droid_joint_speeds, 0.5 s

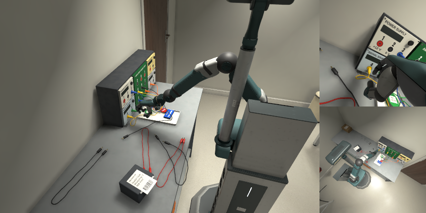R joints -88 35 102 -10 18, 64 664 98, -17 29 -94, 29 93 24, 12, tips 18 28 106, 18 66 108, 6 44 74. Torso joints 620. Base. Camera -834 278 857, 78 23 -58, 29 -96 0

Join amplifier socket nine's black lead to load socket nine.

[-0.19, 0.28, -0.17, -0.24, 1.22, 0.87, 0.000, 0.000, 0.000, 0.000, 0.000, 0.000, 0.000, 0.000, 0.000, 0.000, 0.000, 0.000, 0.000]
